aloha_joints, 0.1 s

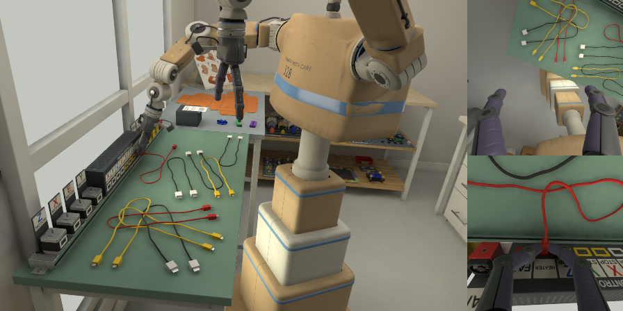R joints 89 26 -123 69 -48 -6 71, 533 -310 55, 31 -7 -95, 39 92 6, 5, tips 0 -12 144, 0 11 146. L joints 140 13 -120 97 -68 45 -100, 376 163 363, 0 0 -100, 0 -100 0, 126, tips 0 75 146, 0 -74 147. Torso joints 557. Base. Camera 642 881 583, -34 -84 -42, -94 35 5
[2.441, 0.225, -2.092, 1.692, -1.183, 0.792, -1.742, 1.00, 0.000, 0.075, 0.146, 0.000, -0.074, 0.147, 1.548, 0.450, -2.141, 1.208, -0.842, -0.112, 1.232, 0.04, 0.000, -0.012, 0.144, 0.000, 0.011, 0.146, 0.557, 0.000, 0.000, 0.000]

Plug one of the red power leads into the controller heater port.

[2.442, 0.226, -2.090, 1.694, -1.183, 0.792, -1.740, 1.00, 0.000, 0.075, 0.146, 0.000, -0.074, 0.147, 1.548, 0.454, -2.137, 1.215, -0.846, -0.117, 1.234, 0.01, 0.000, -0.013, 0.144, 0.000, 0.011, 0.146, 0.557, 0.000, 0.000, 0.000]
